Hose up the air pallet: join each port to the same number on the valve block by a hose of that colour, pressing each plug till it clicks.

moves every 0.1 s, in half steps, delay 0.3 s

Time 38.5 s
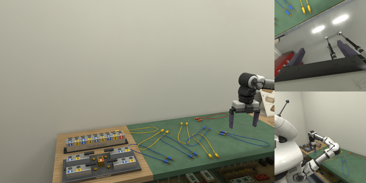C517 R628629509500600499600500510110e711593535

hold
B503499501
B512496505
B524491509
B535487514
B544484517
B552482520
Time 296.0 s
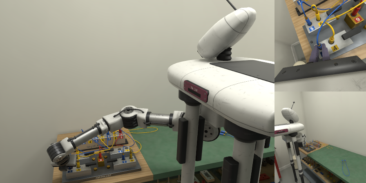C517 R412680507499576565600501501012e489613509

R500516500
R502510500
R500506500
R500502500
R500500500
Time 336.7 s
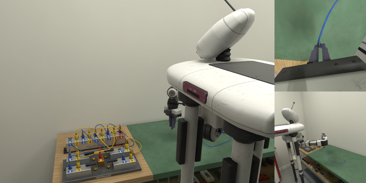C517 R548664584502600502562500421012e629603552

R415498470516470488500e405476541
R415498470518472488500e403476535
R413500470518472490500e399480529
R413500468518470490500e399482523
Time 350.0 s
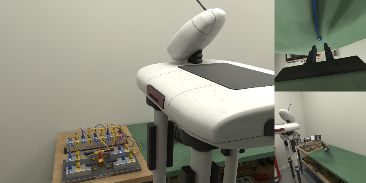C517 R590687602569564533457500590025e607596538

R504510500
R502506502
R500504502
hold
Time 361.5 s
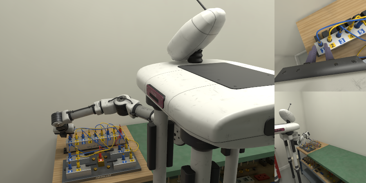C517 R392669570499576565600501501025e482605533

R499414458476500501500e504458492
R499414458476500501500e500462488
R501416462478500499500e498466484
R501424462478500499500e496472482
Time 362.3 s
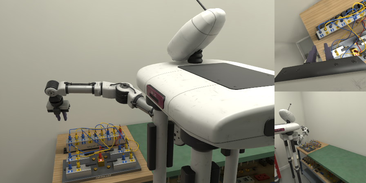C517 R393632552499592540600500501025e483588530

R500486494
R500494498
hold
hold
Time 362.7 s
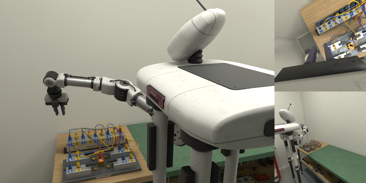C517 R393623548499594534600501501025e482584528

hold
hold
hold
hold
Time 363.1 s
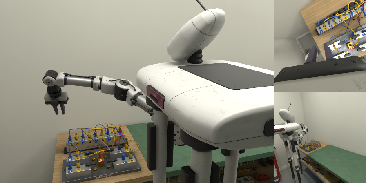C517 R393623548499594534600501501025e482584527

hold
hold
hold
hold
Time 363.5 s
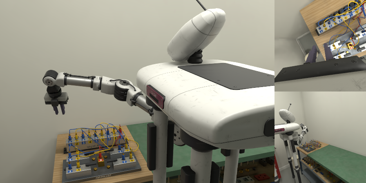C517 R393623548499594534600501501025e482584527

hold
hold
hold
hold
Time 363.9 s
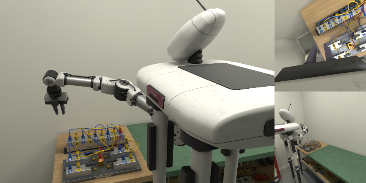C517 R393623548499594534600501501025e482584527

done
